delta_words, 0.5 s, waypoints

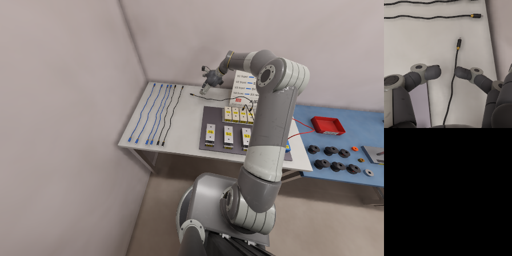R 72 616 727, -52 84 17, 29 -2 96, 23, tips 0 -24 157, 30 122 159, 0 22 160, -30 122 159. Base. Head 13 57. Camera 1547, 0 84 54, 100 0 0

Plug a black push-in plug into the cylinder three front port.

R left 49 down 72 away 53 tipaway 4 cw 10 tipleft 1 open 1t500500500i500503497m500500500r500503497 B500500500
